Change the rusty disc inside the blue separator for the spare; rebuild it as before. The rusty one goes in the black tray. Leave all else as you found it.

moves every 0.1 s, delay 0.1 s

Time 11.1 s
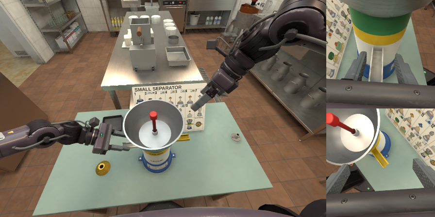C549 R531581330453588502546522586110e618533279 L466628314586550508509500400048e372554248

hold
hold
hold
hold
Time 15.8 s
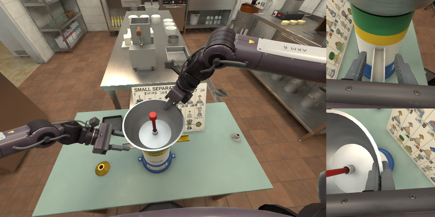C549 R503599338454589503548522585003e600534298 L466628313586550508509500400048e372554247

R509475489
R515478482
R523481476
R531484472
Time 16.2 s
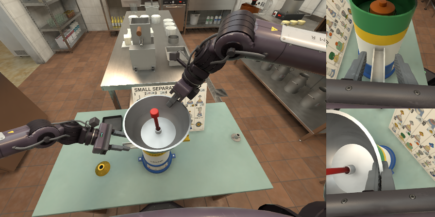C549 R509590331454589503548522585003e607531291 L466628313586550508509500400048e372554247

R536489472
R539496474
R541503477
R543509482
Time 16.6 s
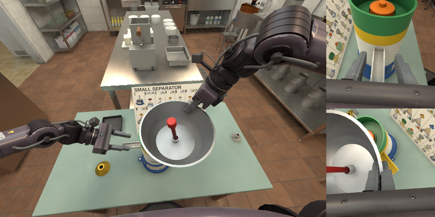C549 R523587322453588503547522585003e617534281 L466628313586550508509500400048e372554248

R543515486
R541520489
R539524494
R537527497
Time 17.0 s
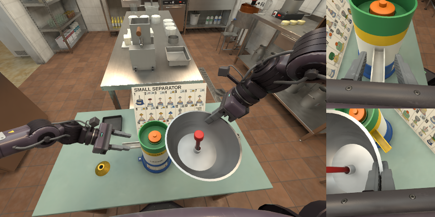C549 R544596316453588503547522585003e628546262 L466628313586550508509500400048e372554248

R536530500
R534531502
R531533504
R528534506
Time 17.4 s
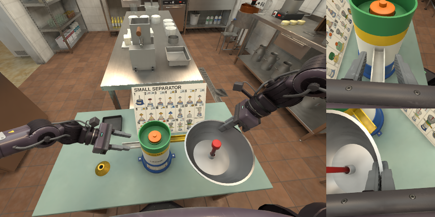C549 R559611318453588503547522585003e631552253 L466628313586550508509500400048e372554248

R527536506
R525537507
R522538508
R520539508
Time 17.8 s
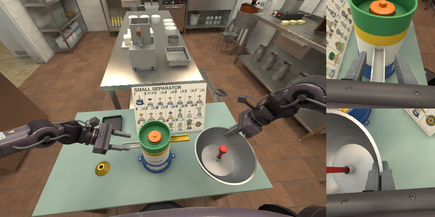C549 R570628322453588503547522585003e631553252 L466628313586550508509500400048e372554248

R518540508
R516540508
R513540507
R510540505
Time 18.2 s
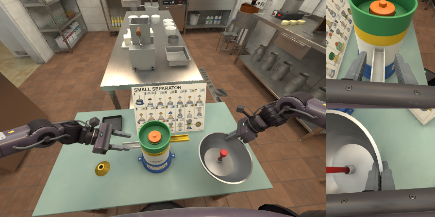C549 R577647326453588503547522585003e630555257 L466628313586550508509500400048e372554248

R505536503e494499523 Le500500502
R502530501
R501522500499500500500
R500516498
